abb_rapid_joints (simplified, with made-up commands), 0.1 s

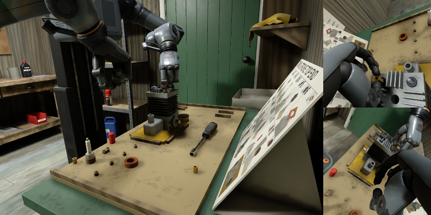R joints 11 62 -12 109 98 -83 -67, 464 -288 216, 0 0 -100, -5 100 0, 0, tips 17 34 107, 25 58 109, 6 44 75, -13 40 67. L joints 47 40 -73 112 37 -53 33, 484 -55 178, -1 1 -100, -59 81 1, 2, tips 17 -34 107, 25 -59 108, 6 -45 64, -13 -42 58. Torso joints 799. Base. Camera 848 -650 301, -53 81 -26, 84 54 -5
T_ROB_R: MoveAbsJ [10.8,61.6,-12.0,108.7,97.7,-83.4,-66.9], v10, fine, tool0;
T_ROB_R: g_MoveTo 0.0;
T_ROB_R: Set_thumb [17.4,34.4,107.3];
T_ROB_R: Set_index [24.9,57.7,109.1];
T_ROB_R: Set_middle [5.6,43.7,74.9];
T_ROB_R: Set_ring [-13.1,40.3,67.2];
T_ROB_L: MoveAbsJ [47.2,39.9,-72.7,112.3,37.4,-52.9,32.8], v10, fine, tool0;
T_ROB_L: g_MoveTo 1.8;
T_ROB_L: Set_thumb [17.0,-33.8,106.7];
T_ROB_L: Set_index [25.1,-59.1,108.1];
T_ROB_L: Set_middle [5.6,-45.0,63.9];
T_ROB_L: Set_ring [-13.5,-42.1,57.7];
Set_torso [799.0];
Set_base [0.0,0.0,0.0];

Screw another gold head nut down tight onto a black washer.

T_ROB_R: MoveAbsJ [10.8,61.6,-12.1,108.6,97.6,-83.4,-66.9], v10, fine, tool0;
T_ROB_R: Set_thumb [17.4,34.3,107.3];
T_ROB_R: Set_index [24.9,57.6,108.4];
T_ROB_R: Set_middle [5.6,44.4,74.9];
T_ROB_R: Set_ring [-13.1,40.4,66.7];
T_ROB_L: MoveAbsJ [39.3,31.8,-70.5,112.2,14.7,-72.0,62.1], v400, fine, tool0;
T_ROB_L: g_MoveTo 1.4;
T_ROB_L: Set_thumb [17.0,-33.8,107.7];
T_ROB_L: Set_index [25.1,-60.1,109.1];
T_ROB_L: Set_middle [5.6,-44.0,69.9];
T_ROB_L: Set_ring [-13.5,-40.1,62.7];
